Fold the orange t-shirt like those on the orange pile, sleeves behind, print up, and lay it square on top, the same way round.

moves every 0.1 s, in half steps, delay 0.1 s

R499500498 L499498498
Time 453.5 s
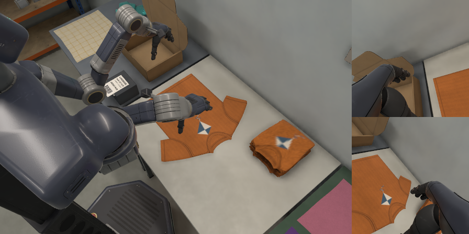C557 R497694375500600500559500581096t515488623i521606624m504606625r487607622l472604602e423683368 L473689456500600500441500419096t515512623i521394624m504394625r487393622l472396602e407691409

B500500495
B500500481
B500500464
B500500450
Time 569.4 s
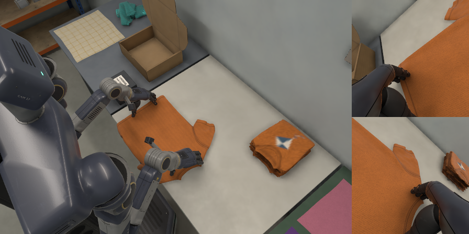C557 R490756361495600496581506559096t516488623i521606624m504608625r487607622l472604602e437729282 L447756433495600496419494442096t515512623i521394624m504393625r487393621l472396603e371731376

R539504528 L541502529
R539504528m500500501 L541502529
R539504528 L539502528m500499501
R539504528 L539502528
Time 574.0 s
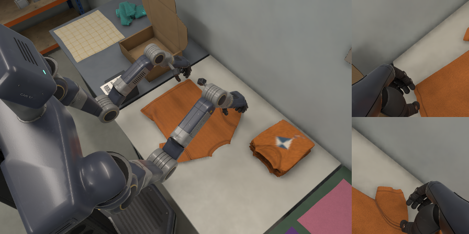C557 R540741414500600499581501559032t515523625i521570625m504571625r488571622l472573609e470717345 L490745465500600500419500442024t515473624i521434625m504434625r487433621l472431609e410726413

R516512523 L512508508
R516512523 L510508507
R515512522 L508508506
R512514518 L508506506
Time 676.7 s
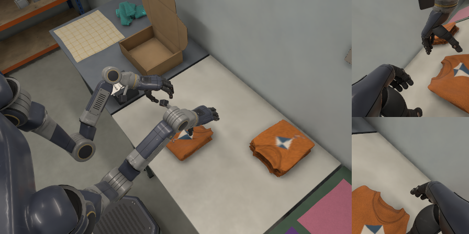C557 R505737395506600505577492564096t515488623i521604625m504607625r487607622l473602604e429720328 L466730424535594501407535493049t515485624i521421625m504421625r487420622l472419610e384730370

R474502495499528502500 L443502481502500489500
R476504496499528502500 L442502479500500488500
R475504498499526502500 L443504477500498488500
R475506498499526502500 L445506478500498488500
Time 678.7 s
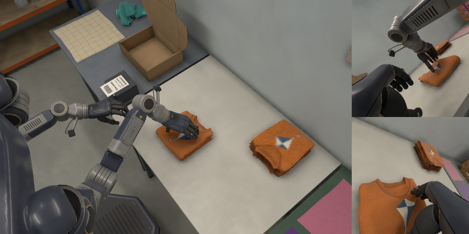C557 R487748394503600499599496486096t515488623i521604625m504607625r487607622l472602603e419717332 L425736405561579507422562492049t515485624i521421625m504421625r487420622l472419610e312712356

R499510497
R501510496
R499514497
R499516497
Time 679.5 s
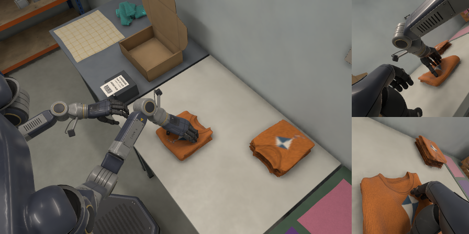C557 R486754394503600499599496485096t515488623i521604625m504607625r487607622l472603603e419719330 L425736405561579507422562492049t515485624i521421625m504421625r487420622l472419610e312712356

R499510497
Rm500499500
R499504497
Ri501502499e493498503
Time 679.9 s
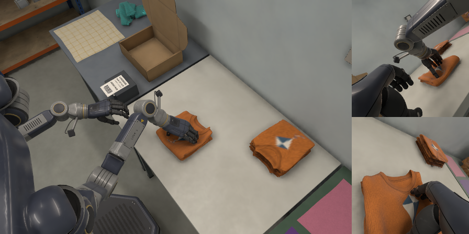C557 R486755394504600499599496485096t515488623i521605625m504607625r487607622l472603603e419719330 L425736405561579507422562492049t515485624i521421625m504421625r487420622l472419610e312712356

Rt501500500m500499501
hold
hold
Ri500504499
Ri500505498
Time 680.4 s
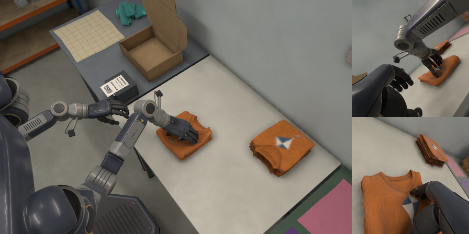C557 R487755394504600499599496485096t515487622i521603625m504606626r487607622l472603603e419718331 L425736405561579507422562492049t515485624i521421625m504421625r487420622l472419610e312713356

Rt500502500 L501498496
Rt500504500
Rt501504501
L501500498
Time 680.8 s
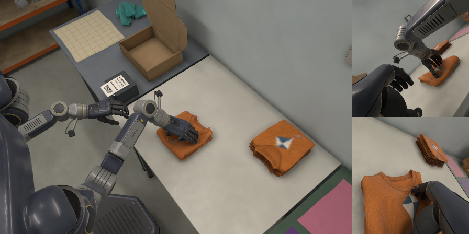C557 R486755394504600499599496485096t515490623i521608623m504607625r487607622l472603603e418718331 L425736405561579507422562492049t515485624i521421625m504421625r487420622l472419610e312712356

Ri500499500m501499500
Ri500499501
R499504497502496501500
R499504497502490501500t500502500i500499501
R498504496500486500500i500498501
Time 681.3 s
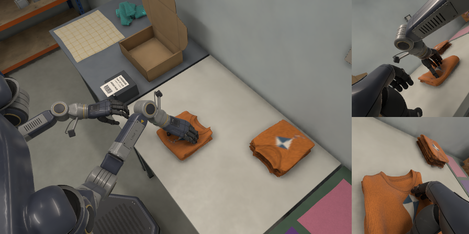C557 R486755394503600500599497488096t516490623i521607624m504607625r487607622l472603603e418719330 L425736405561579507422562492049t515485624i521421625m504421625r487420622l472419610e312713356

R495504497500486500500
R497504498500484500500
R498504496500482500500m500498500
R496502495500482500500
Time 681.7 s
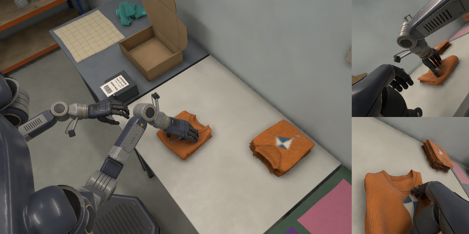C557 R486755393504600500600496499096t517491623i521606624m504606625r487607622l472603603e418721326 L425736405561579507422562492049t515485624i521421625m504421625r487420622l472419610e312713356

R496502495500482500500t498501500
R498504496499480502500i499499500
R497504498499480502500
R496504495500480500500
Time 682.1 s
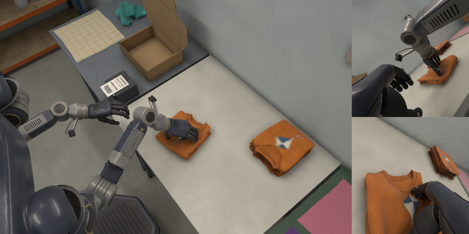C557 R486755393503600500599497513096t516492623i520606624m504606625r487607622l472603603e418723323 L425736405561579507422562492049t515485624i521421625m504421625r487420622l472419610e312713356

R496504495502478501500m500500501
R496502495502478501500
R496504495500478500500i501499501m501500501
R498504496499478502500
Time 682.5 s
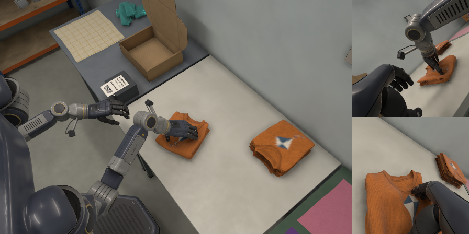C557 R485755393504600501596496529096t516492623i520606624m503606626r487607622l472603603e419726319 L425736405561579507422562492049t515485624i521421625m504421625r487420622l472419610e312713356

R498504496499478502500i501498500
R496504495500476500500
R496504495500476500500i500498500
R496504495499476502500i500497501m501499500
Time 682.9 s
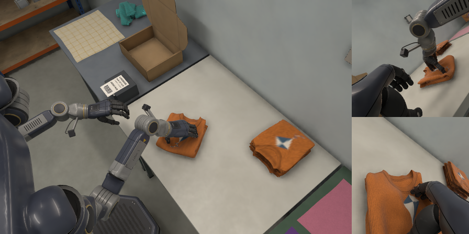C557 R485755392504600501590496544096t515492623i521604624m504607626r487607622l472603603e419727315 L425736405561579507422562492049t515485624i521421625m504421625r487420622l472419610e312713356

R496504495501474503500t499501501i500496502
R495504497501474503500i500494502
R496504495500474500500t499501500i500494502
R496504495500474500500i500494501
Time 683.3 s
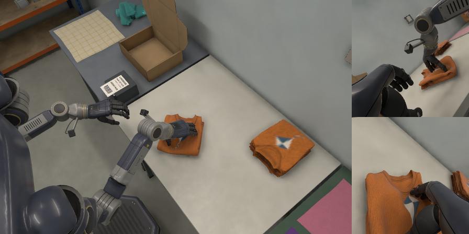C557 R484755392503600502580496560096t515492623i521600626m504606625r487607622l472603603e421729312 L425736405561579507422562492049t515485624i521421625m504421625r487420622l472419610e312713356

R496504495499474502500
R496504495499472502500
R495504497500472500500
R496504495500472500500m500501500
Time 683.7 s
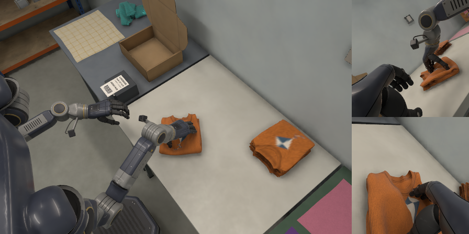C557 R483755392503600503566496575095t515492623i521598626m504606625r487607622l472603603e422729310 L425736405561579507422562492049t515485624i521421625m504421625r487420622l472419610e312713356

R494504494499472502500i500497501
R494504494499472502500
R496504495499472502500t500500501
R498504496499478502500i500497501
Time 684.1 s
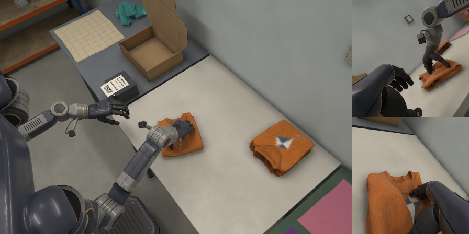C557 R483755391502600503550496587095t515492623i521597626m504606625r487607622l472603603e424730310 L425736405561579507422562492049t515485624i521421625m504421625r487420622l472419610e312713356

hold
hold
Rt500500499i500498500
Ri500499500
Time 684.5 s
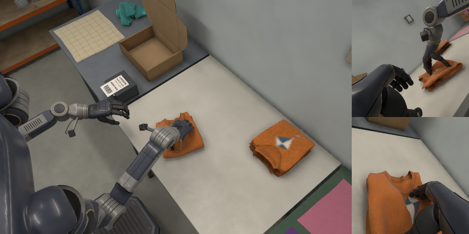C557 R483755391501600503546496589094t516492624i521597627m504606625r487607622l472603603e424730310 L425736405561579507422562492049t515485624i521421625m504421625r487420622l472419610e312713356

Ri500500499
hold
hold
Rt500501501i500499501
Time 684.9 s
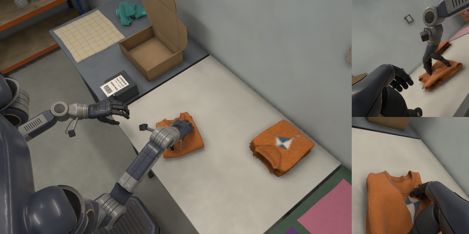C557 R483755391501600503546496589096t516492623i521598626m504606625r487607622l472603603e424730310 L425736405561579507422562492049t515485624i521421625m504421625r487420622l472419610e312713356

Ri500498501
Rt500501500i500497501m501501499
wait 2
Rm500501500
hold
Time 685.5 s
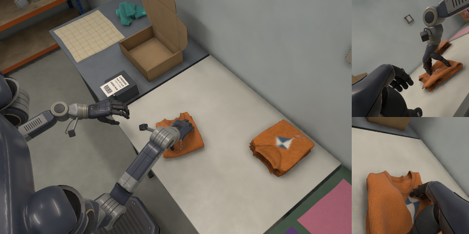C557 R483755391501600503546496589095t516492623i520597626m504606625r487607622l472603603e424730310 L425736405561579507422562492049t515485624i521421625m504421625r487420622l472419610e312713356

hold
Rt500501501m500500501
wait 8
R495504497500488500500t499500499i501498500
R493504496500476500500e501498506
R494504494498470499500
